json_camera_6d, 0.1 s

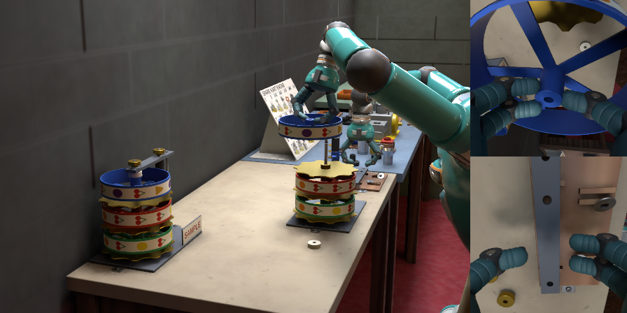R 415 29 2087, 1 97 24, 94 7 -33, 37, tips 0 -28 130, 12 27 131, -12 26 131. L 190 -86 1602, -31 95 2, 79 26 -55, 17, tips 0 19 130, 12 -16 132, -12 -14 131. Base. Camera 597, -1 -97 -24
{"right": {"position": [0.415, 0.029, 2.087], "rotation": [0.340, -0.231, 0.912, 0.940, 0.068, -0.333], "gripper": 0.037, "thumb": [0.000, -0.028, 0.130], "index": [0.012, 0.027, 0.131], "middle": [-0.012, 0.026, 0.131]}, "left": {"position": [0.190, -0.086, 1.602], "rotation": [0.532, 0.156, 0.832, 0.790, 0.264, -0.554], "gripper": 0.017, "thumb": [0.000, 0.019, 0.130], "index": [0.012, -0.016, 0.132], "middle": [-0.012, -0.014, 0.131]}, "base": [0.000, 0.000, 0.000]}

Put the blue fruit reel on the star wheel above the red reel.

{"right": {"position": [0.418, 0.033, 2.095], "rotation": [0.322, -0.231, 0.918, 0.947, 0.068, -0.315], "gripper": 0.037, "thumb": [0.000, -0.027, 0.130], "index": [0.012, 0.027, 0.131], "middle": [-0.012, 0.026, 0.130]}, "left": {"position": [0.218, -0.101, 1.643], "rotation": [0.634, 0.175, 0.754, 0.698, 0.290, -0.654], "gripper": 0.002, "thumb": [0.000, 0.001, 0.118], "index": [0.012, 0.001, 0.121], "middle": [-0.012, 0.000, 0.123]}, "base": [0.000, 0.000, 0.000]}
